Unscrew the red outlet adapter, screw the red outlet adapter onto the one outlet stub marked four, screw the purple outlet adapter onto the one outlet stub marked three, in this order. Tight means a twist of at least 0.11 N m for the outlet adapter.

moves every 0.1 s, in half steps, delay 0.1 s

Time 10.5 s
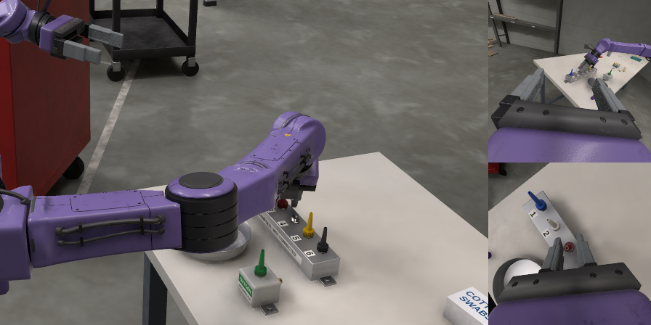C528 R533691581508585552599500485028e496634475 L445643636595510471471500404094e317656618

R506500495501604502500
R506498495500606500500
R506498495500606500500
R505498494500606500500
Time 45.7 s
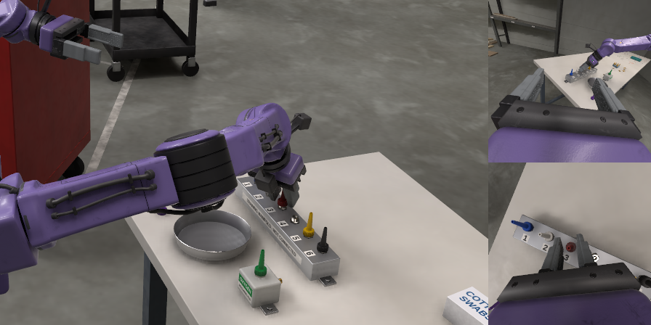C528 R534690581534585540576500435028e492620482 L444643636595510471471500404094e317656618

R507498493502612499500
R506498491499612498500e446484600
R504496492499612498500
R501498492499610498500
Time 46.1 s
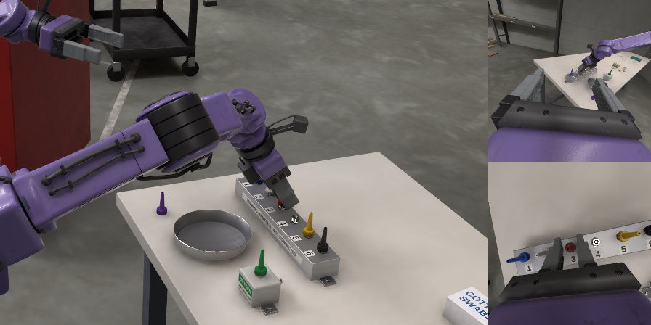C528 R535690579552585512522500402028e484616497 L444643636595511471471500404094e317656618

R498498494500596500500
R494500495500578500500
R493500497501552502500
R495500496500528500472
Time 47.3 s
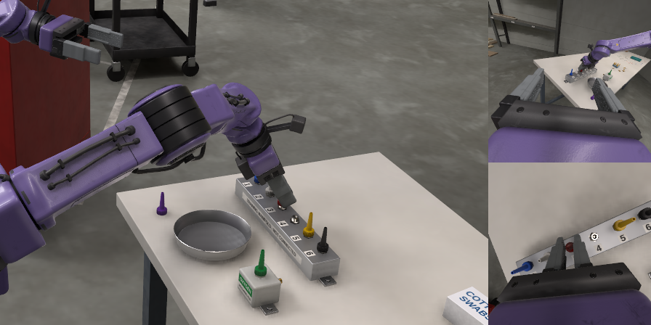C528 R535690580551585516530500405019e485616495 L444643635595510471471500404094e317656618

R497500507500414500500
R496500505499414498500
R496500505499414498500
R495500504499414498500
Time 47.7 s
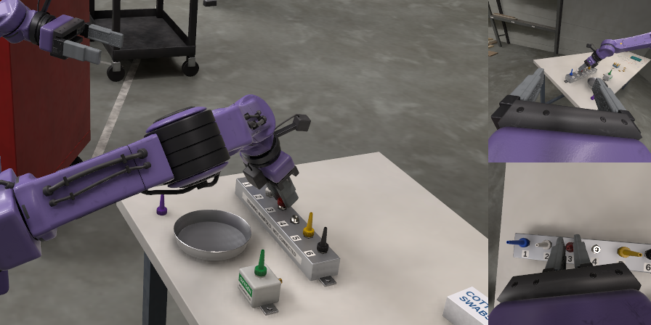C528 R534690581536585539573500431019e491619482 L444643636595511471471500404094e317656618

R495500504500414500500
R494500502499414498500
R494500502499414498500
R494500502500414497500
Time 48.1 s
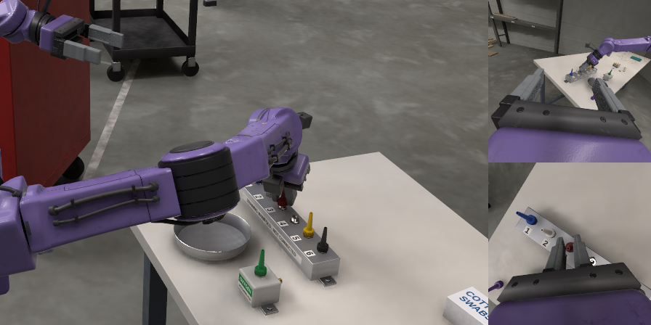C528 R533690581512585551597501476019e495628477 L445643636595511471471500404094e317656618

R493500500502414499500
R494500499502416499500
R494500499502426499500
R496500498502442499500
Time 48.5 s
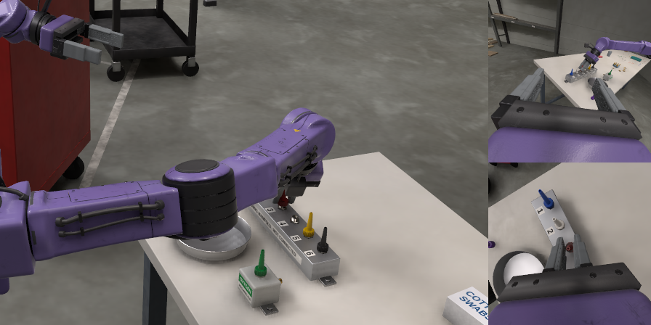C528 R532690581487585551597501524019e495635482 L445643636595511471471500404094e317656618

R497500500502464499500
hold
hold
hold
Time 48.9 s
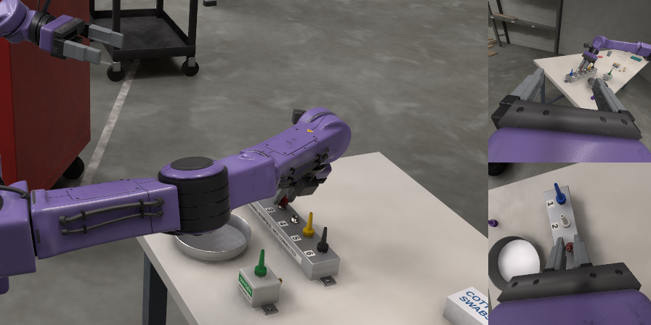C528 R531690581479585549592500539019e493637487 L445643636595511471471500404094e317656618

R502500499
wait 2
R503500500499516498510
R504500499499538498508
R506500501500566500500
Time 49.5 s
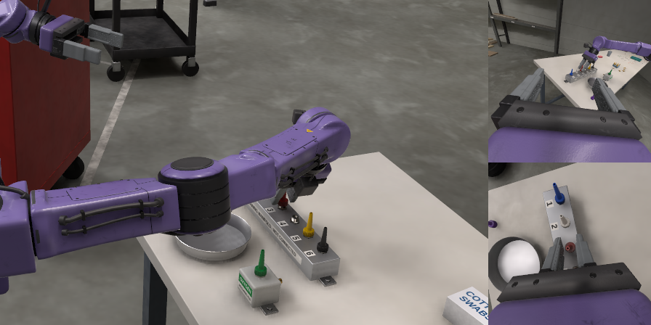C528 R532690581483585550595500531027e494636485 L444643636595511471471500404094e317656618

R507500500502588499500
R507498500502600499500e502440462
R504498499502606499500
R506498498503606500500
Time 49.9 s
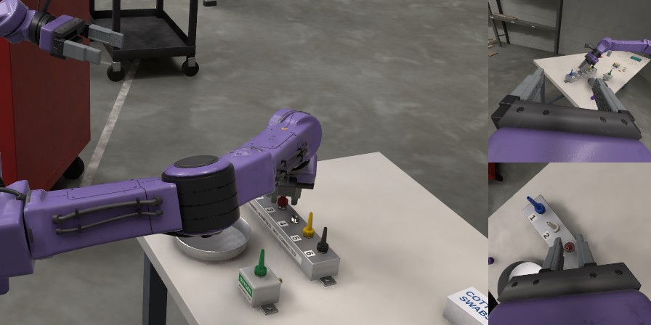C528 R533690581512585551598499478027e495627477 L445643635595511471471500404094e317656618

R505500496503608500500
R508500494501608502500
R505498494500608500500
R505498494500610500500
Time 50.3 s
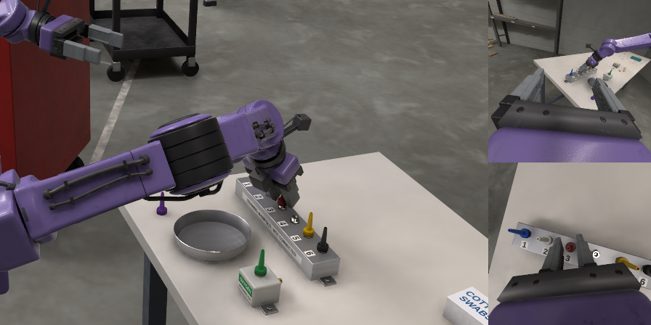C528 R534690581539585535567500425027e490617485 L444643636595511471471500404094e317656618

R504498492500610500500
R504498492500610500500
R501498492499606498500
R497498492499594498500
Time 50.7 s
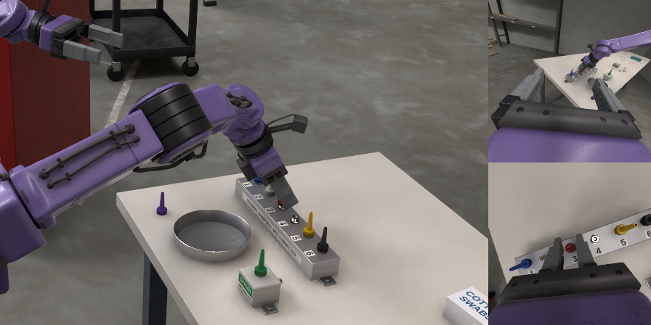C528 R535690579553585505510500400027e481616501 L444643636595511471471500404094e317656618

R495500494500576500500
R495500496500552500500
R496500498500528500473
R498500501500498500500
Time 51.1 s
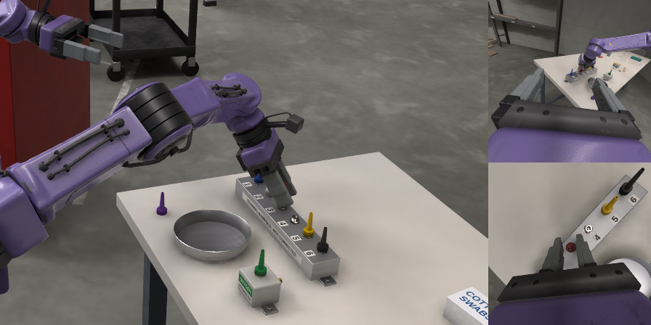C528 R535690578551585486474500403019e476622511 L444643636595511471471500404094e317656618

R500500503500472500500
R501500504500444500500
R500500507500424500500
R499500508498412501500
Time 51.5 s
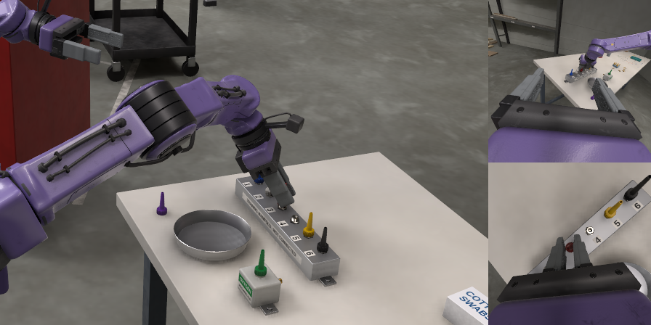C528 R535690579553584500499500400019e480617503 L444643636595510471471500404094e317656618

R499500508498408501500
R496498508498408501500
R496498508500408500500e539502420
R495498506500406500500
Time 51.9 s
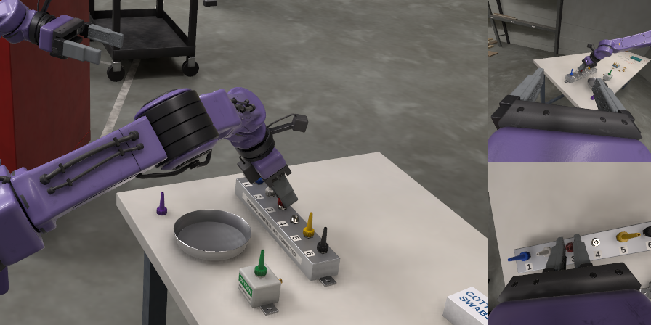C528 R534690580545585527551500414019e487615489 L444643636595510471471500404094e317656618

R495498506499406498500
R494498505499408498500
R492498503499408498500
R494498502500408500500
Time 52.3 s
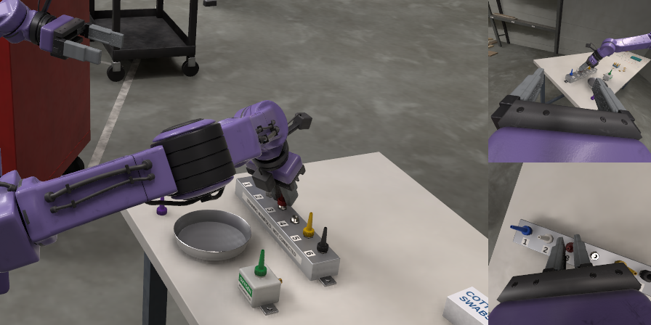C528 R533690581524585547589500453019e493622479 L445643636595511471471500404094e317656618

R493498500500406500500
R493496500502406499500
R493496500502408499500
R494500499502420499500
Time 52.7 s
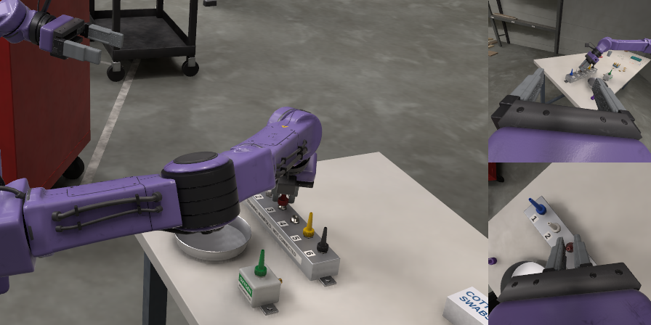C528 R532689581496585552600500506019e495632479 L444643636595511471471500404094e317656618

R494500499502436499500
R496500501502460499500
hold
hold
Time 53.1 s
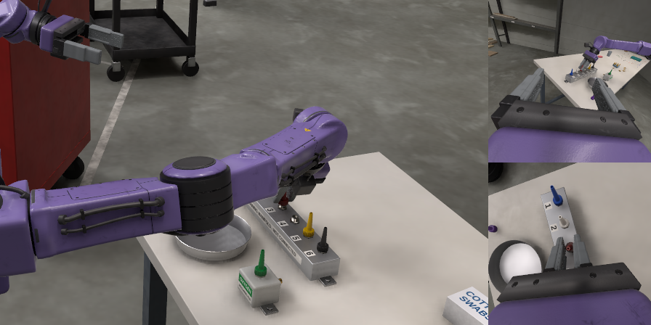C528 R531689581482585550594500534019e494635485 L445643636595511471471500404094e317656618

hold
R502502499
hold
R502498499
R502494499
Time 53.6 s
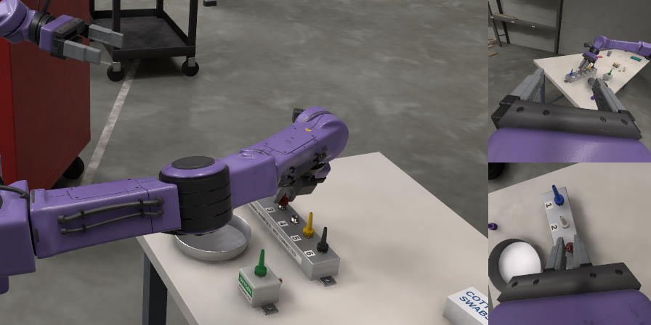C528 R531689581482585550594500535019e494635485 L444643636595511471471500404094e317656618

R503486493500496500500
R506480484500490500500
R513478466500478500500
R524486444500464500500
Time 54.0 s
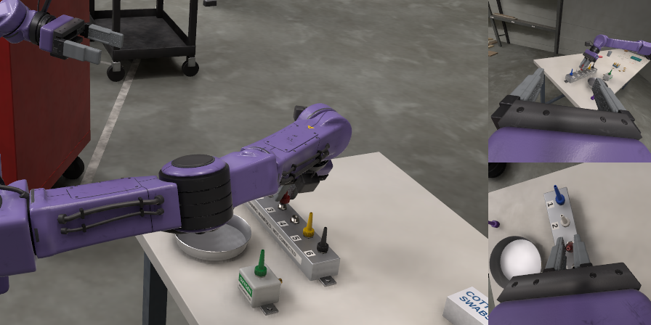C528 R532687579479585549592500540019e494634485 L444643636595510471471500404094e317656618

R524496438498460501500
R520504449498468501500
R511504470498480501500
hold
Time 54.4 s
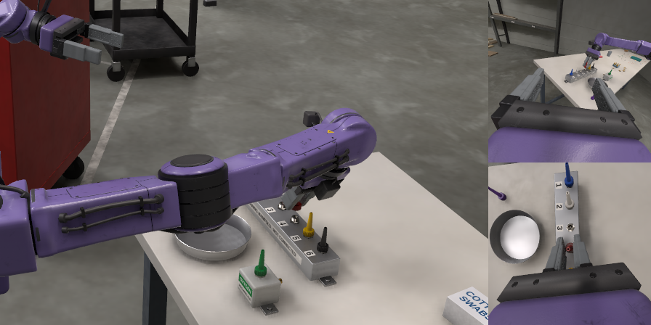C528 R536686570470585544583500556019e493636487 L445643636595511471471500404094e317656618

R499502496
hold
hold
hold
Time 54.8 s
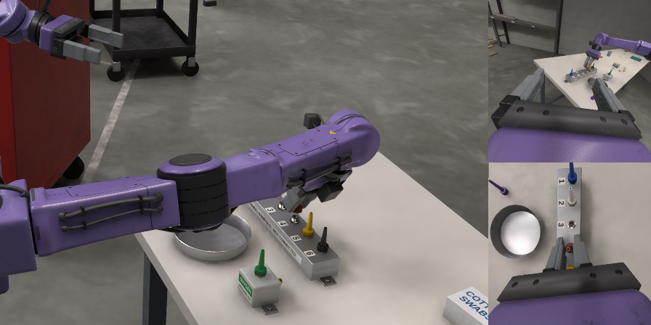C528 R536686570469585543582500558019e493636488 L444643636595511471471500404094e317656618

R500502500
R500506500
R500512500
R500516500
R500516500
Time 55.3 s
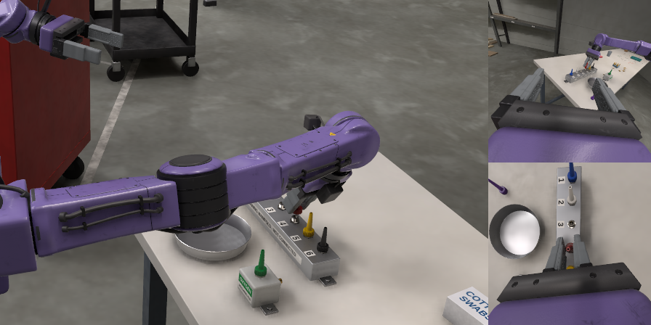C528 R536688570469585543582500558019e493637488 L444643636595511471471500404094e317656618

R500514500
R500510500
R500508500
hold
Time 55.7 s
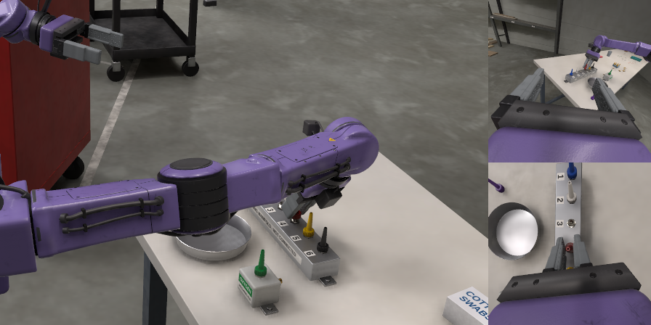C528 R536690570469585543582501558019e493638488 L444643636595511471471500404094e317656618

hold
hold
R503504500500512500500
R503504500500524500500
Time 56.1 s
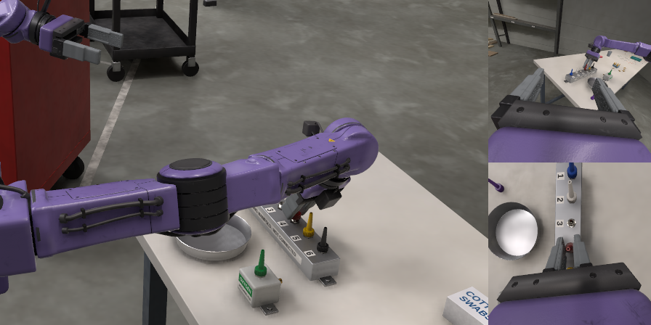C528 R536690570470585543582500557019e493637487 L444643636595510471471500404094e317656618

R506504501500540500500
R506502501500552500500
R508504501500566500500
R508504501500578500500
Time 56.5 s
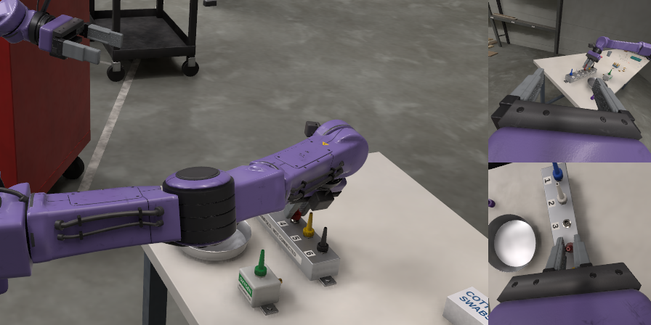C528 R537690570483585550595500532019e496635476 L444643635595510471471500404094e317656618

R510502500500584500500
R510502500500586500500e497452458
R509502499500586500500
R510502497500586500500
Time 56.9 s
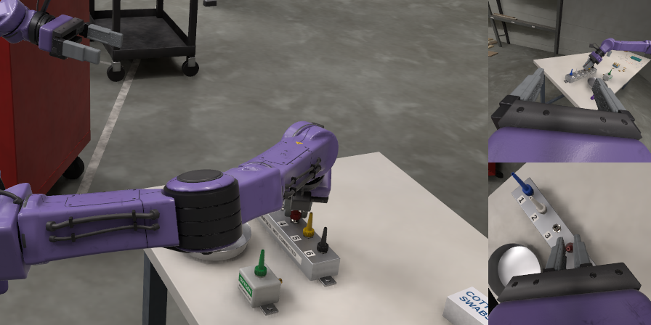C528 R538690570510585552598500483019e496628468 L444643635595510471471500404094e317656618

R509502496500586500500
R509502496500586500500
R508502494500588500500
R508502494501588502500
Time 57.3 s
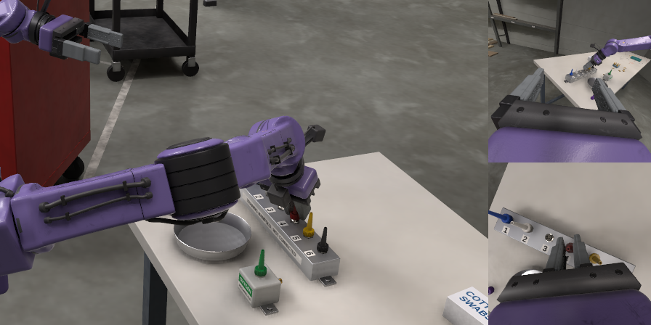C528 R539690570534585541578499437019e493618472 L444643636595510471471500404094e317656618

R507502493501588502500
R505502494501586502500
R504502492500586500500
R504502492500588500500
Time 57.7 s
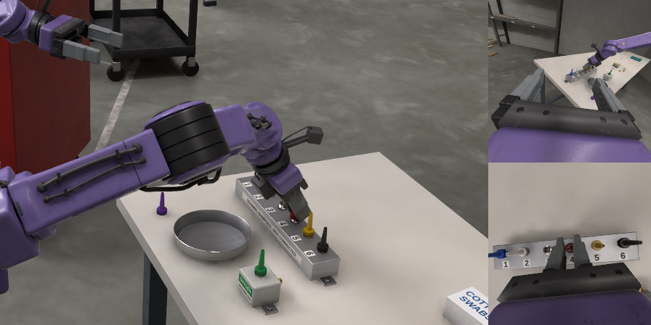C528 R540690569549585519537499407019e489613483 L444643636595510471471500404094e317656618

R503502490500588500500
R501502492503588500500
R500502490502586499500
R499502491502584499500
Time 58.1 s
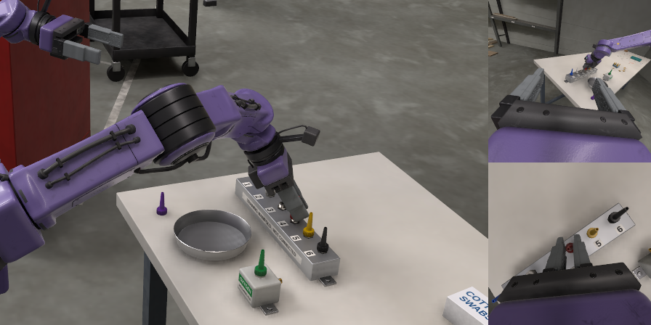C528 R540690567552585492486499401019e483616497 L444643636595511471471500404094e317656618

R498502494502574499500
R498502494502558499500
R498502497502536499500
hold
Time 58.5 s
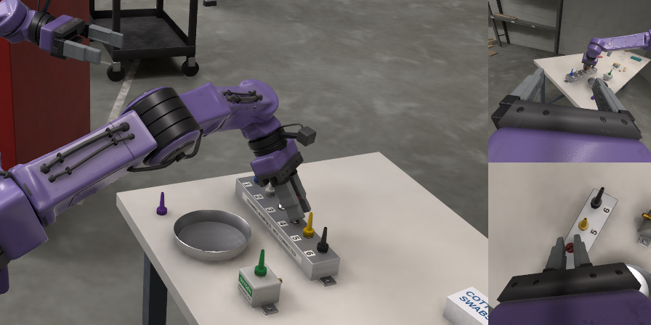C528 R540690566546585473451499413019e478623508 L445643636595511471471500404094e317656618

hold
hold
R500502500501500502500
hold
hold
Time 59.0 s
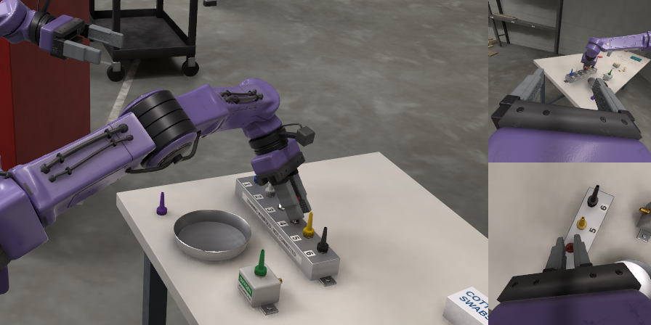C528 R540690566546585472449500414019e478624509 L444643636595510471471500404094e317656618

hold
R500504500504480509510
R500506503508458519509
R499506506512426531500
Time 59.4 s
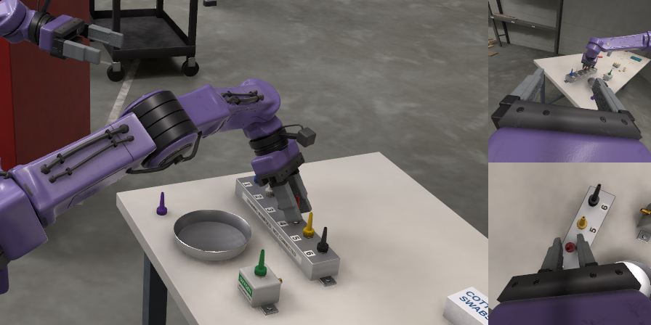C528 R540691566544587478457499410028e480622505 L444643636595510471471500404094e317656618

R496504508512404541500
R494502509505388545500
R493502507500382544500
R494502505494378539500
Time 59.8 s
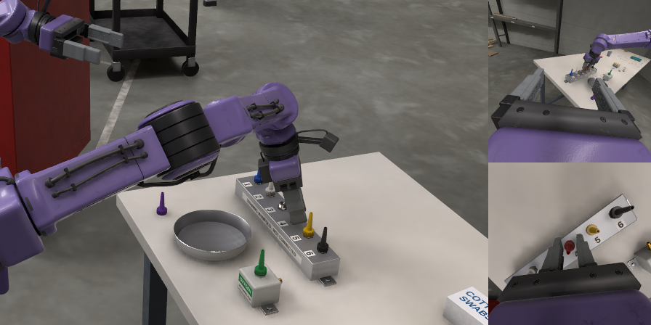C528 R539692568527596503516498401028e488621493 L444643635595510471471500404094e317656618

R494502502489378533500
R496502501486378525500
R494502499484380519500
R496502498484380512500
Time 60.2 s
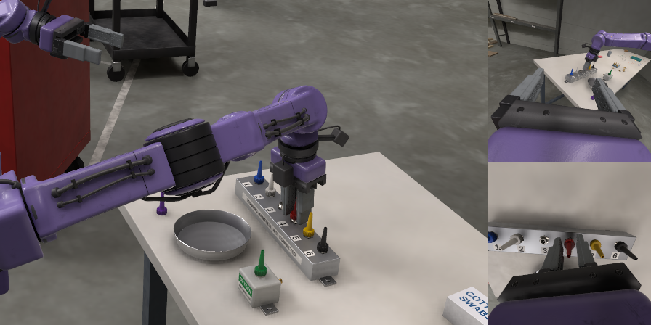C528 R538692568506600506577499436028e488627495 L445643636595511471471500404094e317656618

R496500498486380508500
R499500498488378504500
R499500498493378500500
R500500500496378501500
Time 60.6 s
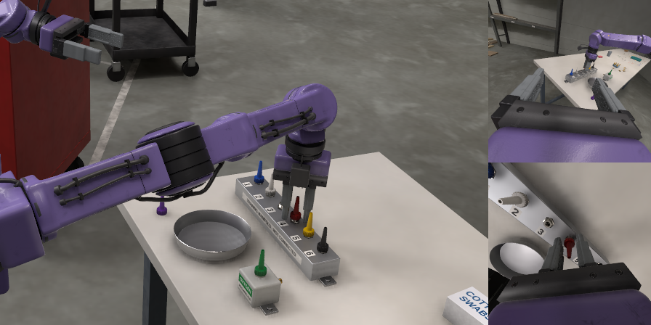C528 R538692568500600501600500501028e485631502 L444643636595511471471500404094e317656618

R500500500498380501500
R500500500500380500500
R500498500500380500500
R500498500500378500500
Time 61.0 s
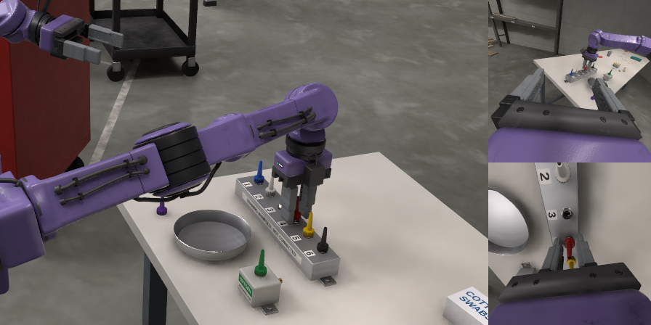C528 R538692568500600500575500566028e484632503 L444643636595511471471500404094e317656618

R500498500500378500500
R500500500500380500500
R500500500500380500500
R500500497500380500500
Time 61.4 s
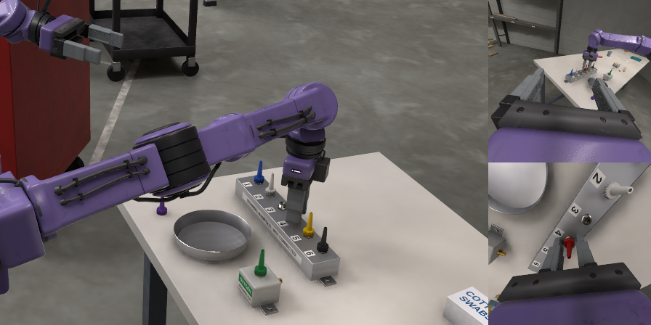C528 R538692568500600500514500599028e484632503 L444643636595511471471500404094e317656618

R499500496502402499500
R499498496502440499500
hold
hold
